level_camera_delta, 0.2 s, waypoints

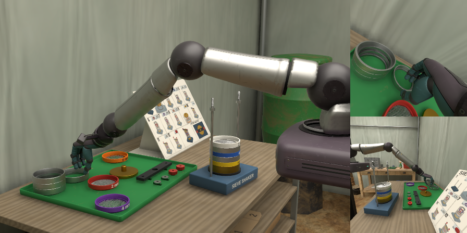R -316 490 1354, -20 97 16, -74 -25 62, 27, tips 15 22 124, 21 64 125, 4 65 125, -12 65 122, -28 67 109. Base. Camera 551, 0 23 97, 100 0 0

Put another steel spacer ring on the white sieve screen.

R491506498500500500476t501521494i500490497m500495498r500500500l500500500 B500500500
